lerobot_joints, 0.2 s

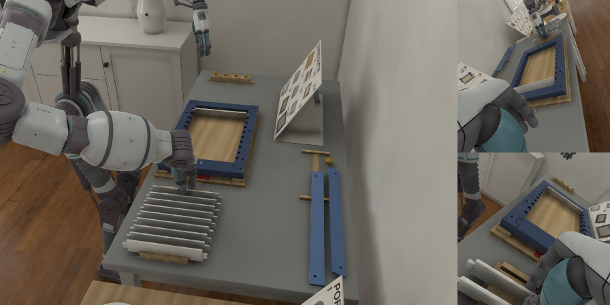R joints 69 76 -91 109 107 -47 -73, 458 -354 853, 0 -6 -100, 1 100 -6, 4, tips 21 43 153, 29 67 155, 6 68 155. L joints 45 107 -69 128 122 -32 -66, 342 432 992, 1 0 -100, -46 89 0, 50, tips 22 -23 153, 29 -93 155, 6 -93 154. Torso joints 555. Base. Camera 757 -1329 1736, -13 80 -59, 99 16 0
{"right_j1.pos": 68.9, "right_j2.pos": 75.6, "right_j3.pos": -90.7, "right_j4.pos": 108.7, "right_j5.pos": 107.3, "right_j6.pos": -47.4, "right_j7.pos": -72.9, "right_grip.pos": 4, "right_thumb_x.pos": 21.1, "right_thumb_y.pos": 42.7, "right_thumb_z.pos": 153.4, "right_index_x.pos": 29.5, "right_index_y.pos": 67.1, "right_index_z.pos": 154.8, "right_middle_x.pos": 5.7, "right_middle_y.pos": 67.8, "right_middle_z.pos": 154.5, "left_j1.pos": 45.4, "left_j2.pos": 106.7, "left_j3.pos": -68.6, "left_j4.pos": 128.1, "left_j5.pos": 122.1, "left_j6.pos": -31.7, "left_j7.pos": -66.5, "left_grip.pos": 42, "left_thumb_x.pos": 21.5, "left_thumb_y.pos": -23.0, "left_thumb_z.pos": 152.7, "left_index_x.pos": 29.3, "left_index_y.pos": -92.7, "left_index_z.pos": 154.7, "left_middle_x.pos": 5.5, "left_middle_y.pos": -93.3, "left_middle_z.pos": 154.1, "t1.pos": 555.3, "forward.pos": 0.0, "left.pos": 0.0, "turn_left.pos": 0.0}

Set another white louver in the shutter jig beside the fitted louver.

{"right_j1.pos": 68.9, "right_j2.pos": 75.6, "right_j3.pos": -90.7, "right_j4.pos": 108.7, "right_j5.pos": 107.2, "right_j6.pos": -47.4, "right_j7.pos": -72.8, "right_grip.pos": 0, "right_thumb_x.pos": 24.6, "right_thumb_y.pos": 70.0, "right_thumb_z.pos": 143.4, "right_index_x.pos": 29.5, "right_index_y.pos": 52.9, "right_index_z.pos": 148.2, "right_middle_x.pos": 6.7, "right_middle_y.pos": 57.5, "right_middle_z.pos": 150.5, "left_j1.pos": 45.4, "left_j2.pos": 106.7, "left_j3.pos": -68.6, "left_j4.pos": 128.2, "left_j5.pos": 122.1, "left_j6.pos": -31.7, "left_j7.pos": -66.5, "left_grip.pos": 42, "left_thumb_x.pos": 21.6, "left_thumb_y.pos": -23.1, "left_thumb_z.pos": 152.8, "left_index_x.pos": 29.3, "left_index_y.pos": -92.6, "left_index_z.pos": 154.7, "left_middle_x.pos": 5.6, "left_middle_y.pos": -93.3, "left_middle_z.pos": 154.1, "t1.pos": 555.3, "forward.pos": 0.0, "left.pos": 0.0, "turn_left.pos": 0.0}
